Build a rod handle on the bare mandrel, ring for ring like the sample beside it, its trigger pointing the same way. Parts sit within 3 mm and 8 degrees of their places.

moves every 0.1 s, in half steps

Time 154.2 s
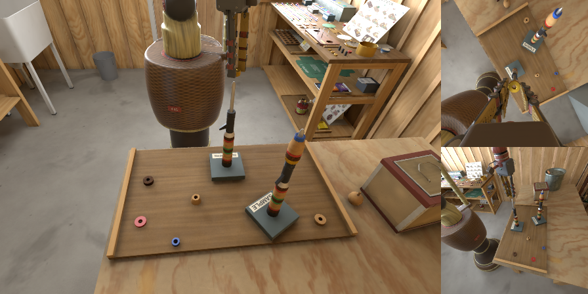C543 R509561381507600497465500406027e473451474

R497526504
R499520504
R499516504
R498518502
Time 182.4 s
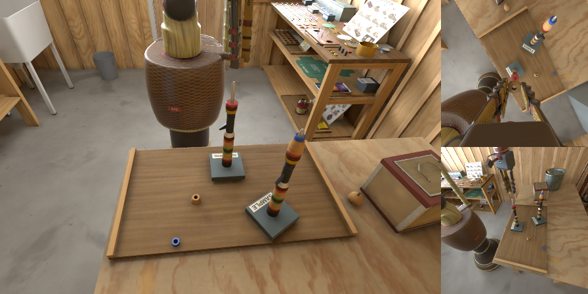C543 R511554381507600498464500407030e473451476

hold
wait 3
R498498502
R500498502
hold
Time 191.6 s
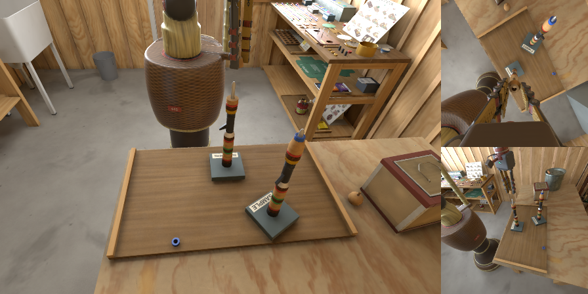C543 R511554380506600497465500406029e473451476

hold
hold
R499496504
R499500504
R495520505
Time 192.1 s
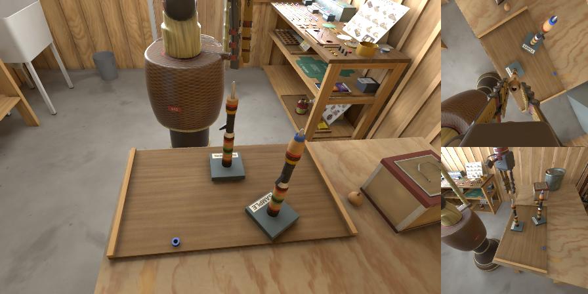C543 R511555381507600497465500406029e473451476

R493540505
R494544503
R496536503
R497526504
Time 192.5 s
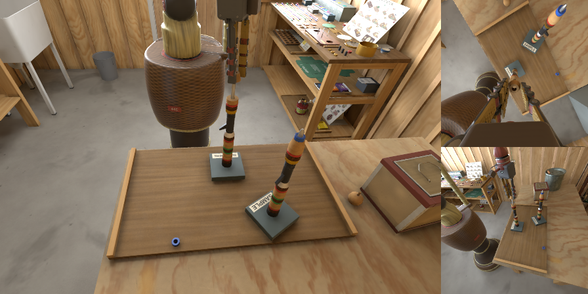C543 R510565381506600498465500406029e474453474

R497520504
R497520504
R499524504
R498530502
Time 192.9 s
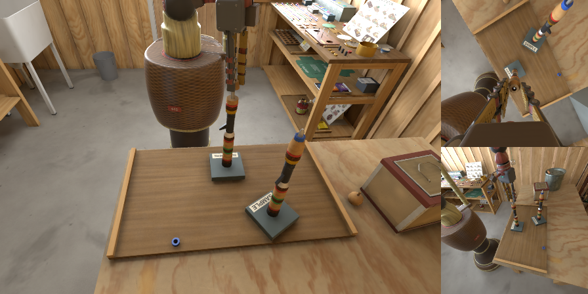C543 R510570381507600497465500406029e474454472

R498536502
R498532502
R499522504500500500513
R499508504
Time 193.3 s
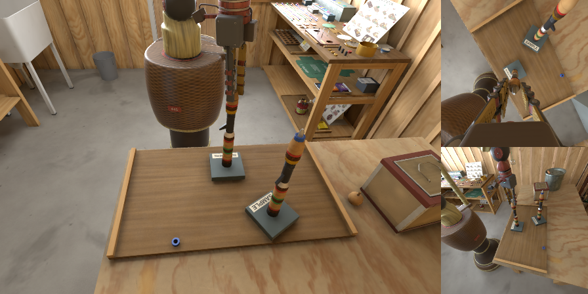C543 R510577381506600498465500406029e475455469

R498500502
hold
hold
R498496502
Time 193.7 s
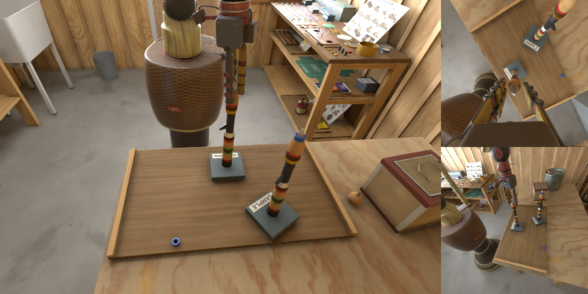C543 R510577381506600498465500406042e476455469

hold
hold
hold
hold
R483480510500500500493
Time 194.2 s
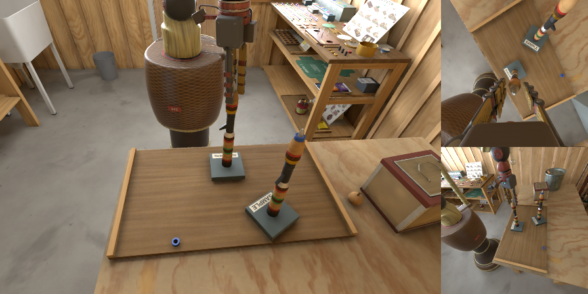C543 R510577381506600498465500406042e475455469

R466464519
R443468528
R427486532
R430514517500500500500
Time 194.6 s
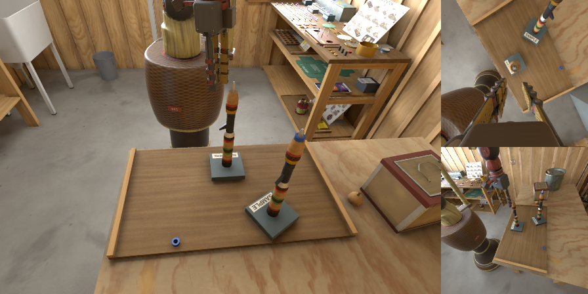C543 R497572386507600497465500406035e470452477

R441538496
R456562469
R465572448
R472574439
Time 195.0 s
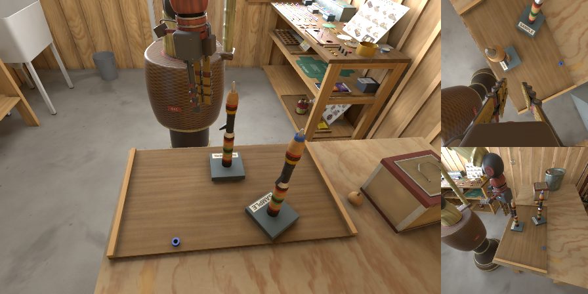C543 R488587378507600498465501406035e469456467

R477568434
R481566432
R484564427
R486562423
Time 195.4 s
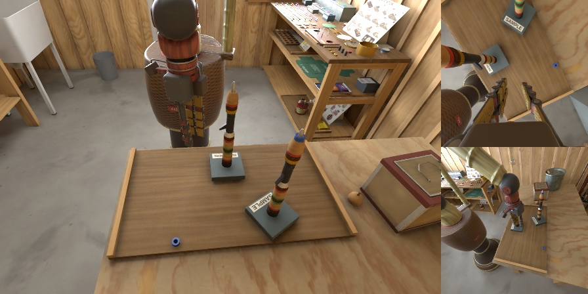C543 R484602362507600499465501406035e470466448

R486560421
R486560421
R486558421
R488558421
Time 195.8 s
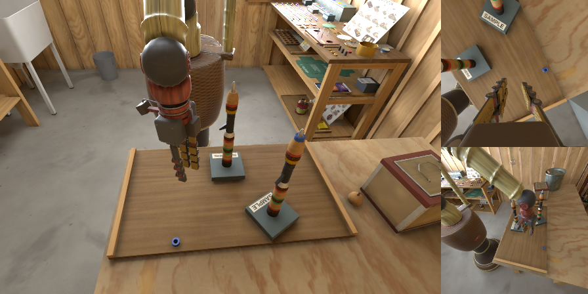C543 R481616345507600499465501406035e469480431

R487556419
R485556417
R485554417
R486552423
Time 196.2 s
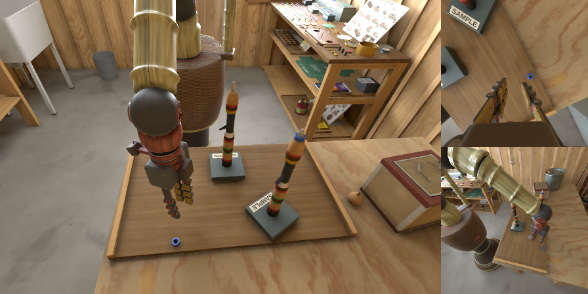C543 R478629326507600499465501406035e468497416

R487544429
R489532449
R494520467
R496508484
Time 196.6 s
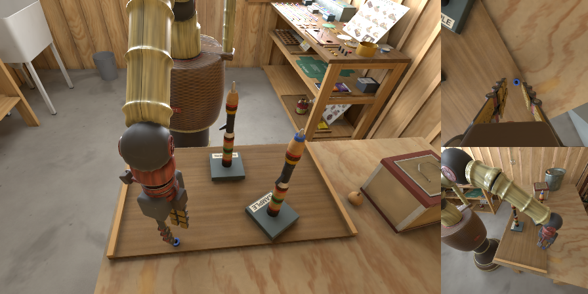C543 R476636316507600498465501406035e467510408

R497502492
hold
hold
hold
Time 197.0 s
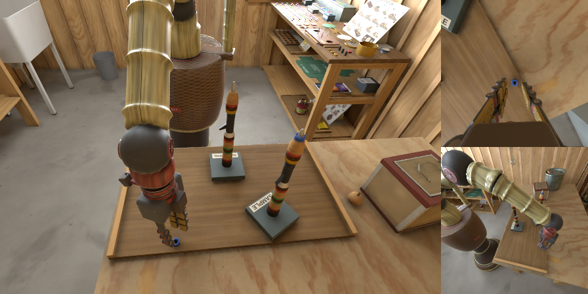C543 R475636315506600498465500406035e467511407

R498512502
R496530503
R495540505
R496534503
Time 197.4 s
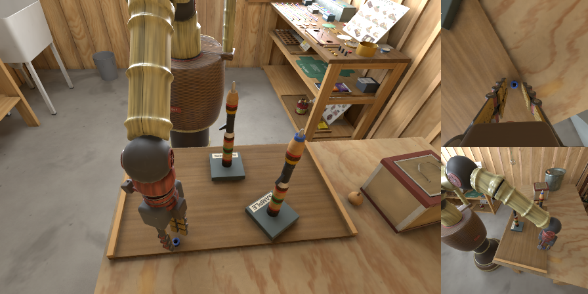C543 R475644315506600498465500406035e467515405

R498524502
R499516504498500500480
R499508504
R499502504
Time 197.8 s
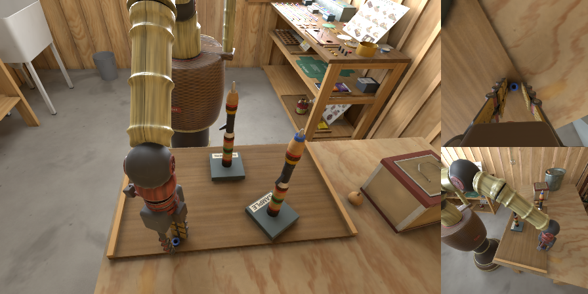C543 R475647315506600497465500406035e467518405

hold
hold
hold
hold
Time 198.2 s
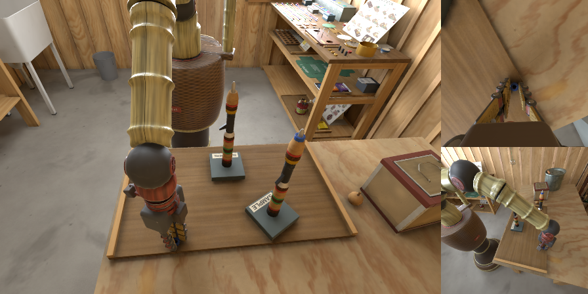C543 R475647316506600498465500406020e467518404

hold
R498500502500500498495
hold
hold
R501478508
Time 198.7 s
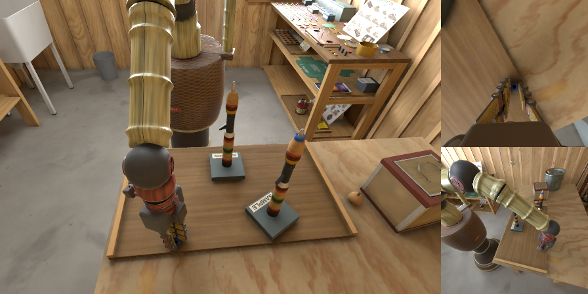C543 R475647315507600498465500406019e467518404

R506452517
R514422530
R518408542
R520404548
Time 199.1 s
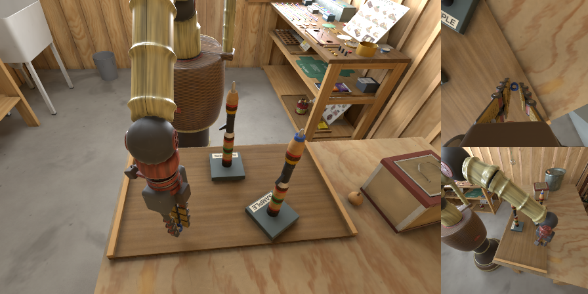C543 R478633321507600497465499406019e468505411

R525408549
R527412551
R525412551
R525410551
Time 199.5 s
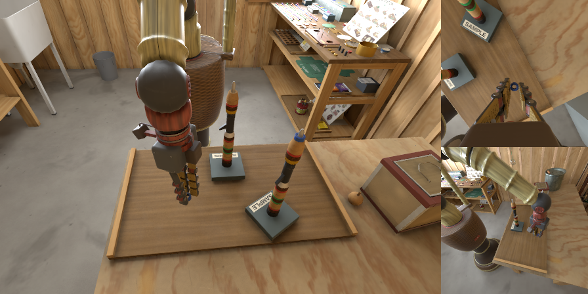C543 R483615332507600497465499406019e470488423

R527410553
R527412555
R527412555
R529412555
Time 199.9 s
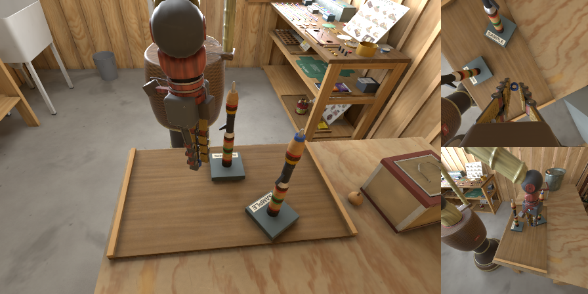C543 R489596343507600497465499406019e472474436

R529414555
R530416557
R532416558
R534420562
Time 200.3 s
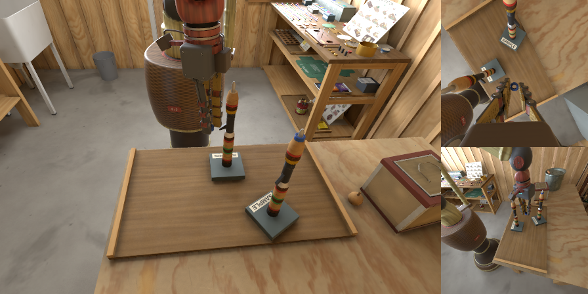C543 R496579355507600497465499406019e473464451

R535424566
R535426568
R535428570
R535436568
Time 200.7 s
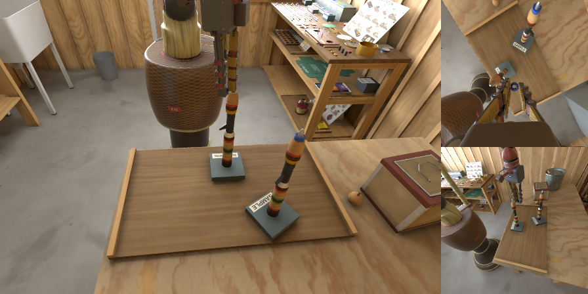C543 R504564369507600497465499406019e474456466

R533444564
R525460549
R514474532
R506486517502500500500e504492501
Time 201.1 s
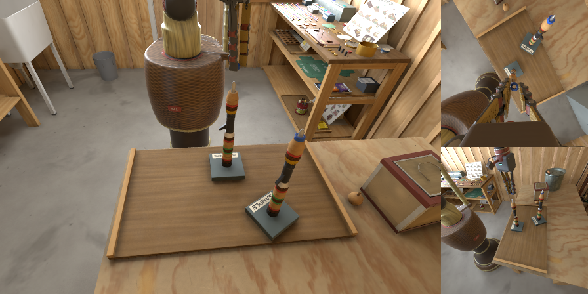C543 R510555380507600497465500406019e473452476

R503490510
R501492506
R499496506
hold
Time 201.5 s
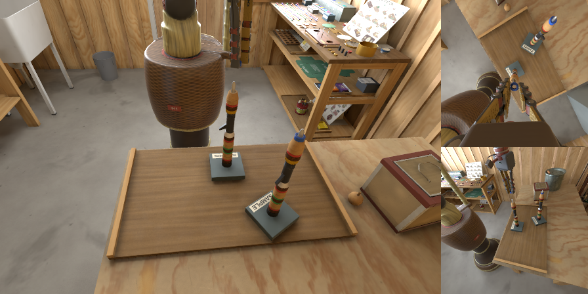C543 R511555380507600498465500406019e473451476

hold
R495516505
R493536505
R494542503
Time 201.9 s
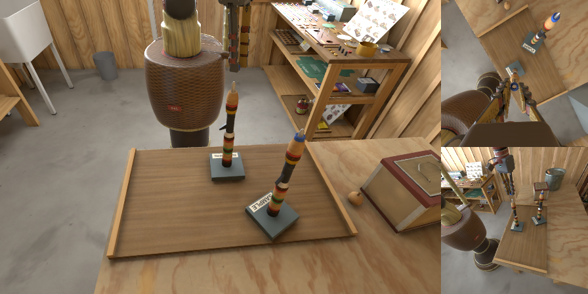C543 R510559381507600498465500406019e473452475

R496534503
R497524504
R497518504
R498514502
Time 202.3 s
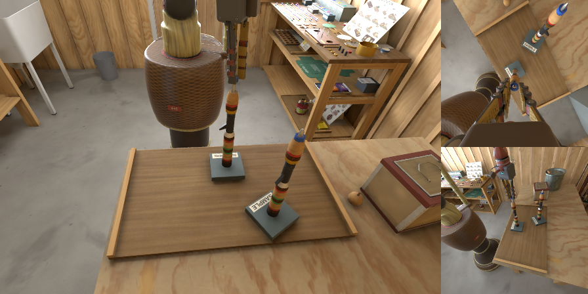C543 R510565381507600498465500406019e474453473

R498516502
R498518502
R498520502
R499520504
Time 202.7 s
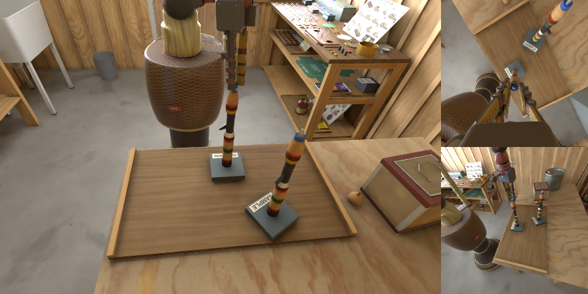C543 R510570381507600498465500406019e474454471

R499516504500500500511
R498506502
R498498502
hold
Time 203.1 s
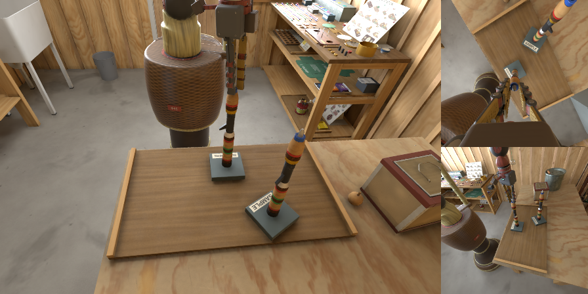C543 R510572381507600498465500406022e475454470

hold
hold
hold
hold
R497472504500500500539
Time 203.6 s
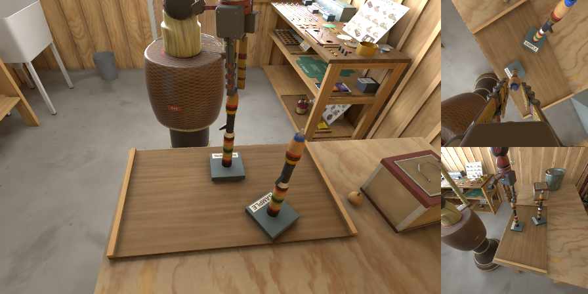C543 R510572381507600498465500406031e475454471

R497444506
R492418517
R488410532
R480418549
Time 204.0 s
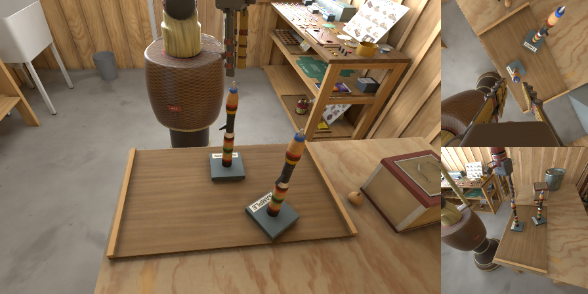C543 R509557384507600497465500406042e472450479

R474438564
R476462562
R480482551
R489494528
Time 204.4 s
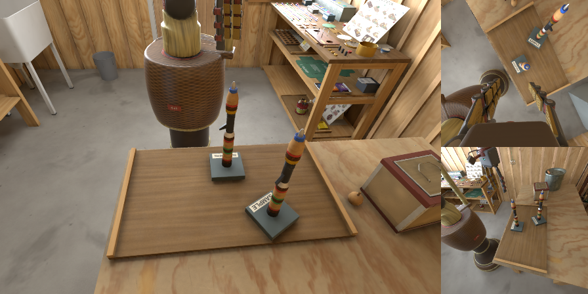C543 R504549397507600497465500406070e467447493

hold
hold
R498498502
hold
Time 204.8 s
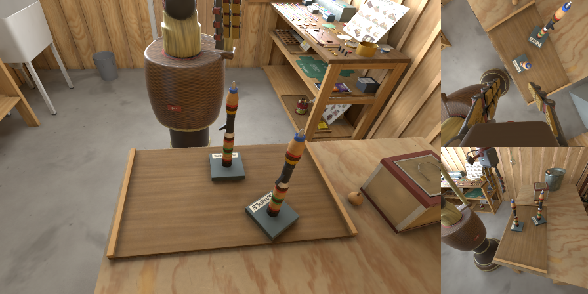C543 R504549397507600498465500406070e467447493

hold
R497496506
R497496504
R497496504
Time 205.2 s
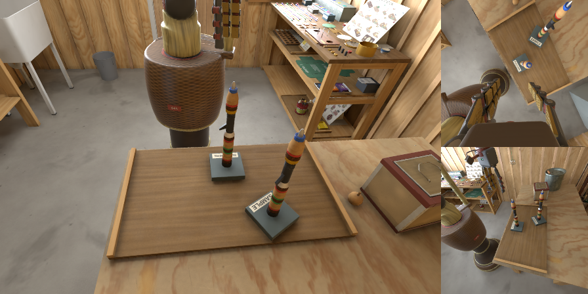C543 R504549398507600498465500406070e467447494

hold
hold
hold
hold
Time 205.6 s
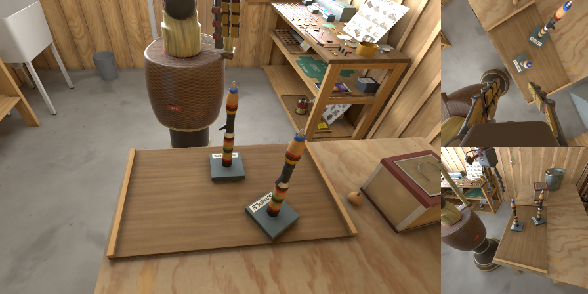C543 R503549398507600498465500406070e467447494

hold
hold
hold
hold
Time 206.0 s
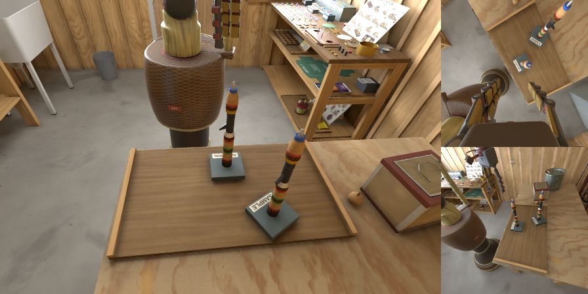C543 R503549398507600498465500406070e467447494

done
